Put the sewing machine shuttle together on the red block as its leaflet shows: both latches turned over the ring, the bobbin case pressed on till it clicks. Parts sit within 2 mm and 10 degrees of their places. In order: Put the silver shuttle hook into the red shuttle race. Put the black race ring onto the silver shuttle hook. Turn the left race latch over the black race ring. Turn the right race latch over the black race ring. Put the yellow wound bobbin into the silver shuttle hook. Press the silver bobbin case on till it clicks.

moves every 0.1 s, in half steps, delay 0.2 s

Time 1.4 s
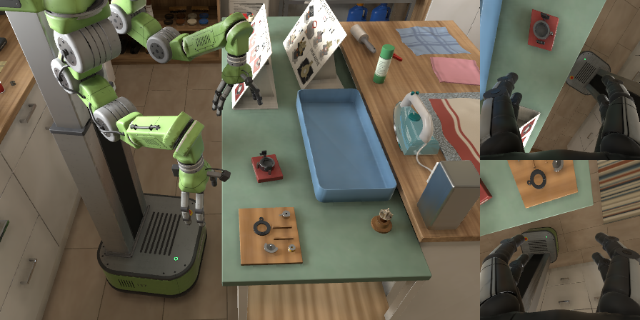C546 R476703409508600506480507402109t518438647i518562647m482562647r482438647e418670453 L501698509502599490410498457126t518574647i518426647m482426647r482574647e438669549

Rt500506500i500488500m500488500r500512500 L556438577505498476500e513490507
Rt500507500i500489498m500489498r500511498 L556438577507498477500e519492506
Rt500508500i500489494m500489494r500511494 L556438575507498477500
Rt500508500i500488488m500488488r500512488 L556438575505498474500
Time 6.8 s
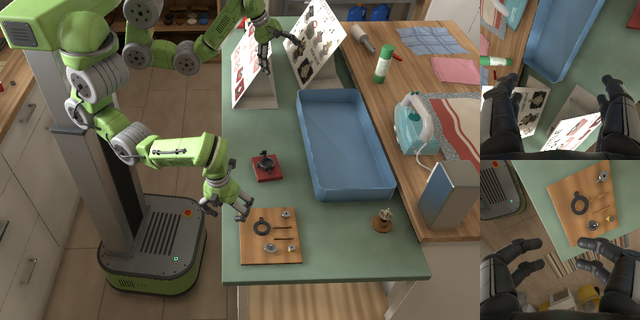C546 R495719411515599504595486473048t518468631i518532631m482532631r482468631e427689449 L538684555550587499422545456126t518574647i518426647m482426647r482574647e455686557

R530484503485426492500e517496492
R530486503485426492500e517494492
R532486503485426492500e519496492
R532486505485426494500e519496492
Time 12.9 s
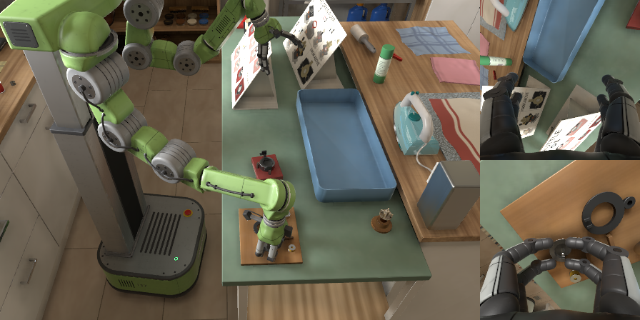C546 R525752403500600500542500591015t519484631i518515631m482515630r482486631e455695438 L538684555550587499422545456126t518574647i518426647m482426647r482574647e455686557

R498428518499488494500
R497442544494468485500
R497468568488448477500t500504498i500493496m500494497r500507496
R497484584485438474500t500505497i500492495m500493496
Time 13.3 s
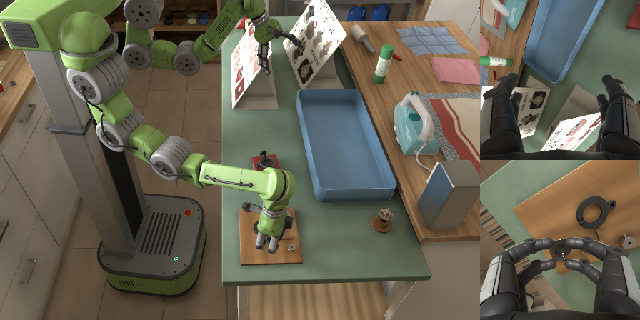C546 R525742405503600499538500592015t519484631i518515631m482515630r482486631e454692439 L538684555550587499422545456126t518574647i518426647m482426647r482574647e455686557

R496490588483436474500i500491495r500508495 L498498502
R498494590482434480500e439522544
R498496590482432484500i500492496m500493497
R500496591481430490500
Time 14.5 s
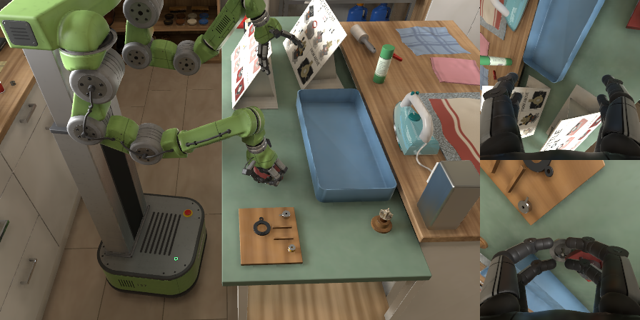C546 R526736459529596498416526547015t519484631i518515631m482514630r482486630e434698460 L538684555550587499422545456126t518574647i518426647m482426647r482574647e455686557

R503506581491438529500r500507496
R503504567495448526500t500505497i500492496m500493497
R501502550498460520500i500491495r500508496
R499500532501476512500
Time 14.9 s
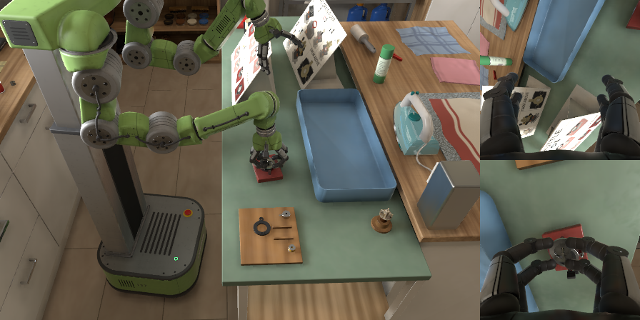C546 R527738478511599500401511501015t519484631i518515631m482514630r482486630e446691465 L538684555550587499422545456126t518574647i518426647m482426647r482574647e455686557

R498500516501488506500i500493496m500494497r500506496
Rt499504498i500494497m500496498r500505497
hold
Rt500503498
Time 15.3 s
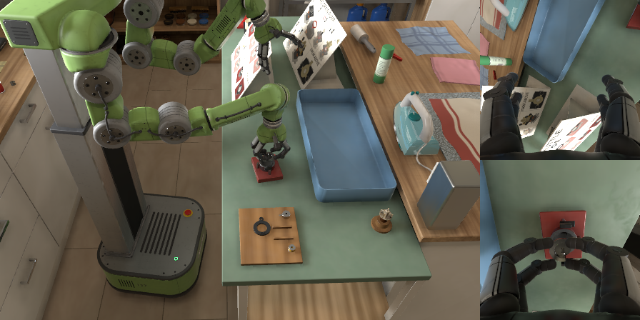C546 R527738485500600500402500480015t519484631i518515631m482514630r482486630e452687469 L539684555550587499422545456126t518574647i518426647m482426647r482574647e455686557

Rt500504498
hold
hold
hold
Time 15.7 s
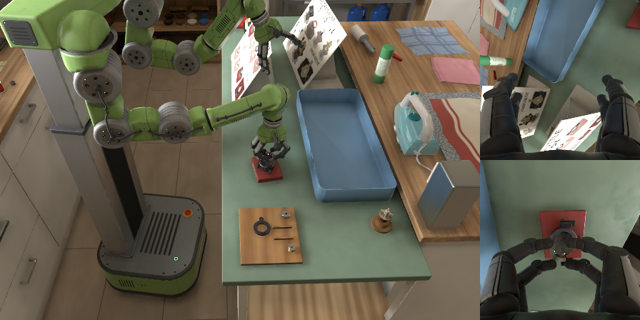C546 R527739485500600500402500480016t519484631i518515631m482514630r482487630e453687469 L538684555550587499422545456126t518574647i518426647m482426647r482574647e455686557

R496510500
R494522501498500502500
R494526501
R496522500
R498516500r500504498
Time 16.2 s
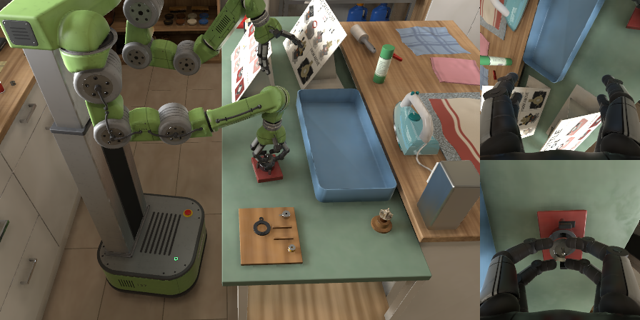C546 R527742486499600499402499480016t518484631i518515631m482514630r482487630e452688469 L538684555550587499422545456126t518574647i518426647m482426647r482574647e455686557

R498512500
R498508500
R498508500
hold
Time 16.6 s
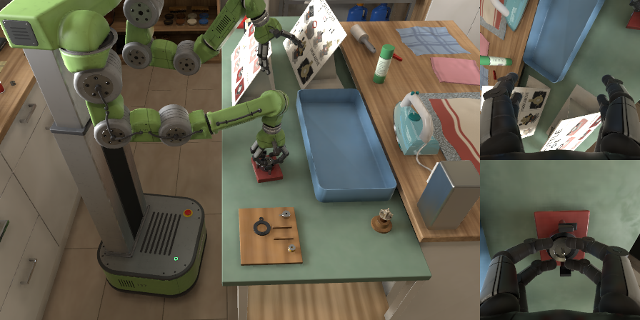C546 R527745486499600499402499480016t518484631i518515631m482514630r482487630e452689469 L538684555550587499422545456126t518574647i518426647m482426647r482574647e455686557

Ri500493496m500495498
Rt500505497i500492495m500494498r500505498
Rt500506497i500491495m500493498
Rm500493497r500506498
R498500498
R498498498
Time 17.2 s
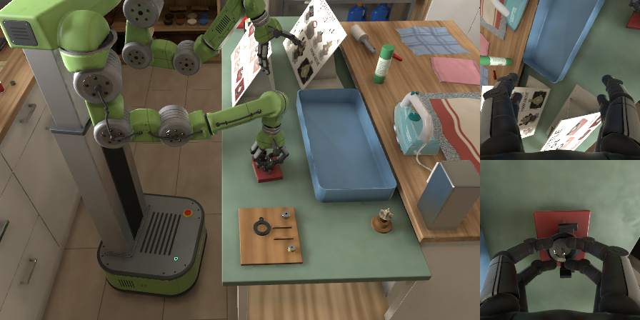C546 R527746486499600499402499480016t518484631i518515631m482515630r482487630e452690469 L538684555550587499422545456126t518574647i518426647m482426647r482574647e455686557

R498498496
Rt500504497i500493496m500496498r500503499
R498500498
R498502498
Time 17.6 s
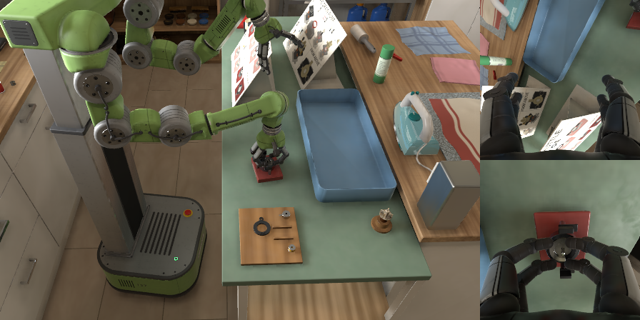C546 R527746485499600499402499480016t519484631i518515631m482514630r482487630e452690469 L539684555550587499422545456126t518574647i518426647m482426647r482574647e455686557

hold
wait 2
Rt500502498i500497498m500498499r500502499
Rt500499500i500499500m500499500r500501500
Ri500501500m500501500r500499500
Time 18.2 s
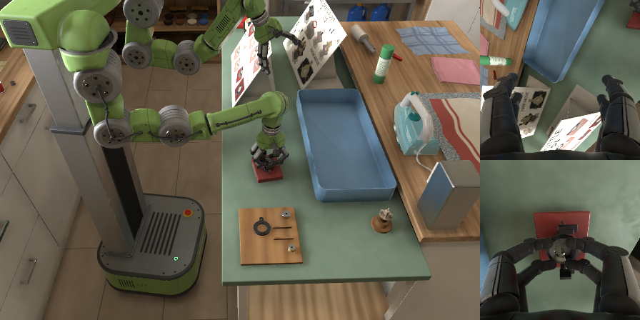C546 R527746485499600499402499480016t519483631i518515630m482514630r482487630e452690469 L538684555550587499422545456126t518574647i518426647m482426647r482574647e455686557

Rt500498500i500502500m500502500r500498500
Rt500498500i500503500m500503500r500497500
Ri500502500
hold
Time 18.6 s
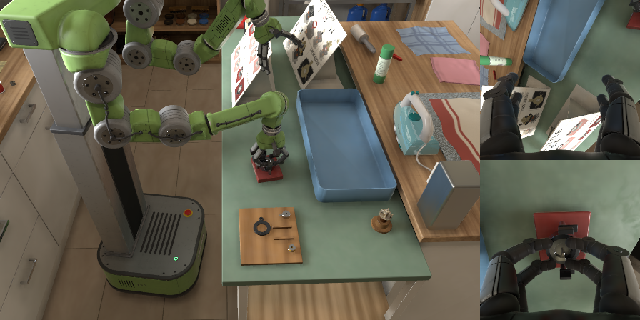C546 R527746485499600499402499480018t519482631i518516630m482515630r482486630e452690469 L538684555550587499422545456126t518574647i518426647m482426647r482574647e455686557

Rm500501500r500499500
Rr500498500
Rt500501500
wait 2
R498482500
R498462500500502500500
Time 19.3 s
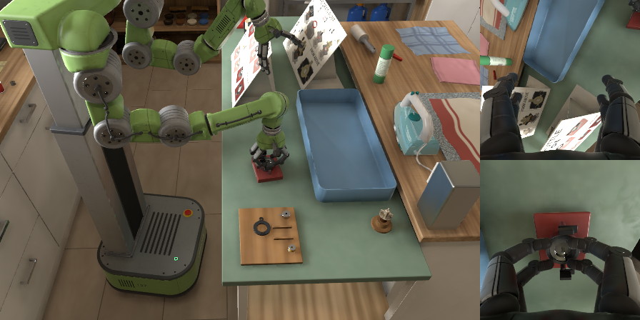C546 R527746485499600499402499480020t519482631i518518630m482518631r482482630e452690469 L538684555550587499422545456126t518574647i518426647m482426647r482574647e455686557

R497440492500508496500
R494430479501516492500t500497500i500503500m500503500r500497500
R491446453502536482500t500492500i500508500m500509500r500492500e464500478
R488474428505554472500t500487500i500514500m500514500r500486500e437524469
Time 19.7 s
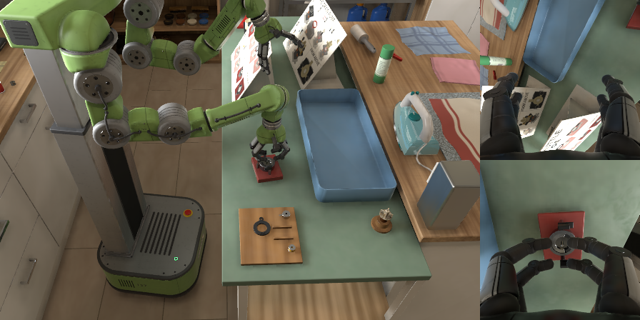C546 R527737484501600499401501484020t519482631i518518630m482518631r482482630e452687468 L539684555550587499422545456126t518574647i518426647m482426647r482574647e455686557

R485490416510564467500t500489500
R487494414514566467500
R487502412517568472500
R488514410516570480500
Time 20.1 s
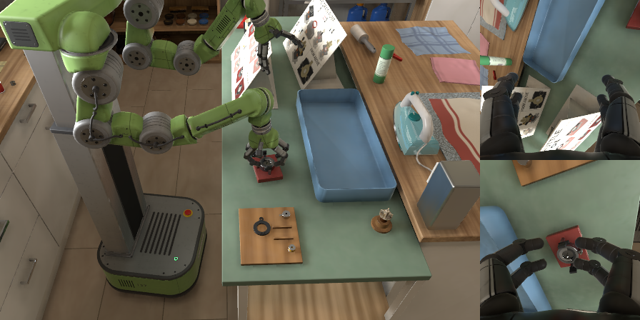C546 R525731470521598500405521523045t519469631i518530631m482530631r482470631e440691463 L538684555550587499422545456126t518574647i518426647m482426647r482574647e455686557

R490524408517570490500
R492532409518570502500
R492534409517570514500
R494530411518568524500
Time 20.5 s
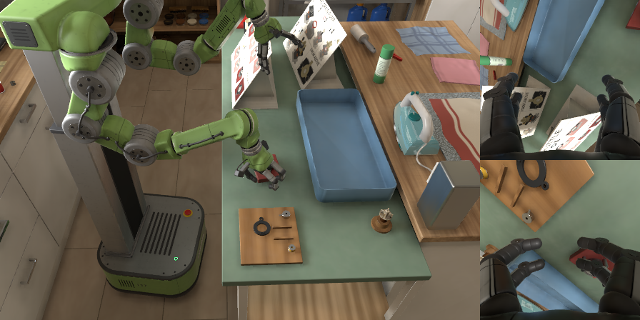C546 R523735451533594499431525568048t519468631i518532631m482532631r482468631e430699458 L538684555550587499422545456126t518574647i518426647m482426647r482574647e455686557

R495528415515566530500
R495526419513564532500
R493522431509556527500
R496514447504542521500
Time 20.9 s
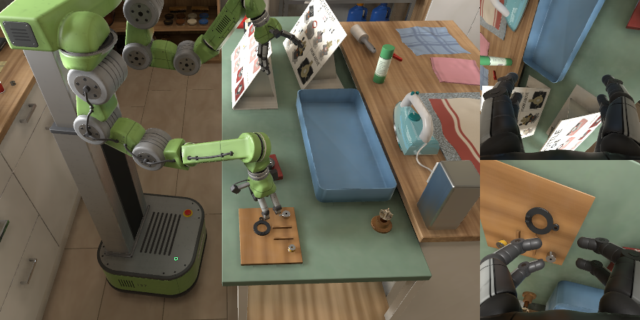C546 R522742432515599498470506595048t519468631i518532631m482532631r482468631e438698453 L538684555550587499422545456126t518574647i518426647m482426647r482574647e455686557

R496508467500526514500
R496504483499514508500
hold
hold
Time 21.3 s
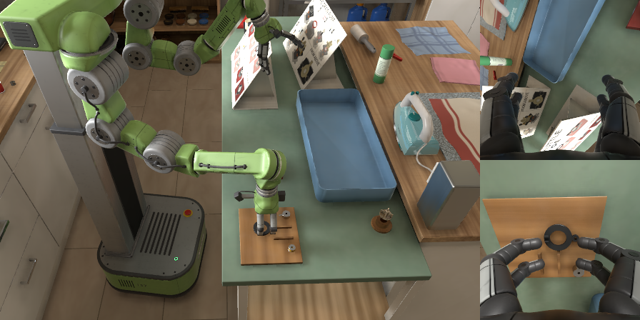C546 R520745422500600500497500600048t519468631i518532631m482532631r482468631e448695447 L539684555550587499422545456126t518574647i518426647m482426647r482574647e455686557

hold
hold
hold
hold
hold
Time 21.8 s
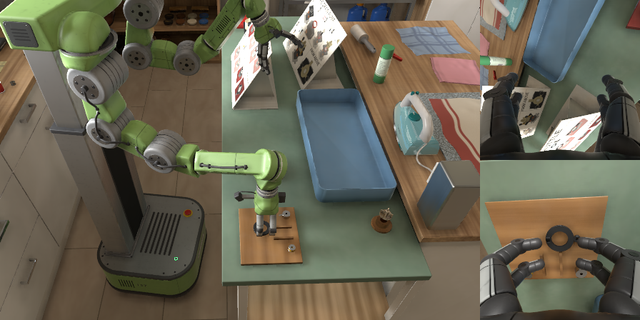C546 R520745422500600500498500600048t519468631i518532631m482532631r482468631e448694447 L538684555550587499422545456126t518574647i518426647m482426647r482574647e455686557

R494514499
R492528499
R490534499
R492530501
R494522501
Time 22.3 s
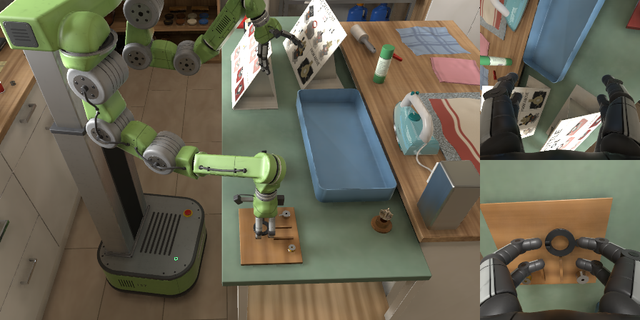C546 R520749422500600500498500600048t519468631i518532631m482532631r482468631e447696447 L538684555550587499422545456126t518574647i518426647m482426647r482574647e455686557

R498514502
hold
hold
hold
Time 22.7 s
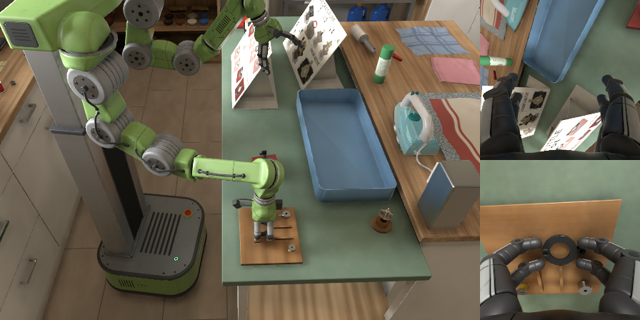C546 R519754422500600500498500600048t519468631i518532631m482532631r482468631e446698447 L538684555550587499422545456126t518574647i518426647m482426647r482574647e455686557

Rt500505500i500495500m500495500r500505500
hold
Rt500504500i500495500m500495500r500505500
Rt500505500i500495500m500495500r500505500
Rt500499500i500495500m500499500r500505500
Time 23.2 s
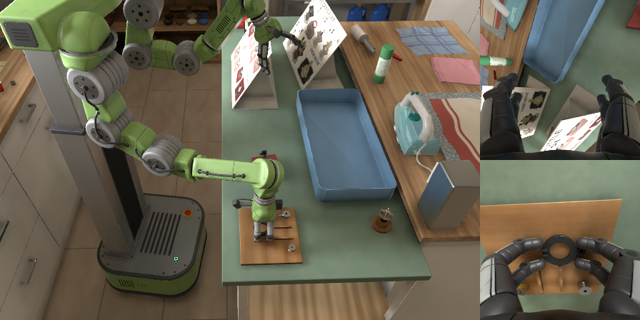C546 R519754422500600500498500600042t519471631i518529631m482529631r482471631e446698447 L538684555550587499422545456126t518574647i518426647m482426647r482574647e455686557

Rt500502499i500497499m500497499r500502499
R498500500t500504498i500493497m500493497r500506497
Rt500503498i500495497m500494497r500505497
Rr500505498
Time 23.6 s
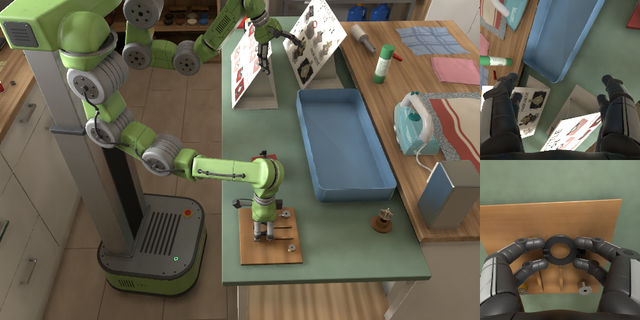C546 R519753422500600500498500600039t519472631i518527631m482527631r482473631e446698447 L538684555550587499422545456126t518574647i518426647m482426647r482574647e455686557

Rt500503499i500495498
Rm500495498
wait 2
R498482500
R498462500
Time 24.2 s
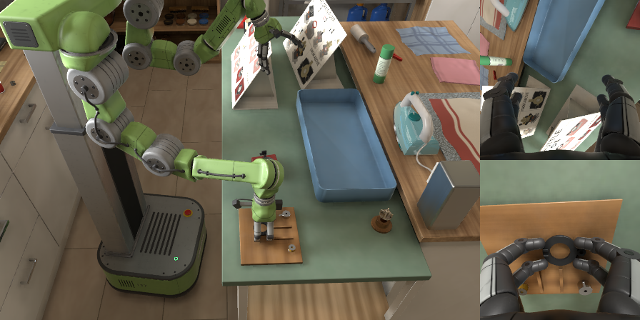C546 R519754422500600500498500600039t519472630i518527631m482527630r482473631e446698447 L538684555550587499422545456126t518574647i518426647m482426647r482574647e455686557

R498434500
R498414502
R499400508500496500500t500504499i500494498m500494498r500506498
R500402520502486500500i500493498m500493498r500507498
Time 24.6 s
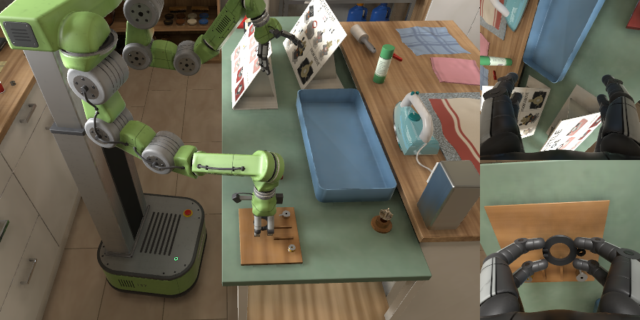C546 R519744422500600499498501600039t519472631i518527631m482527630r482473630e447696447 L538684555550587499422545456126t518574647i518426647m482426647r482574647e455686557

R503432545502464502500t500505498i500493497r500507497
R506468571500444502500
R507490587500432502500
R506496593500428500500e497484532
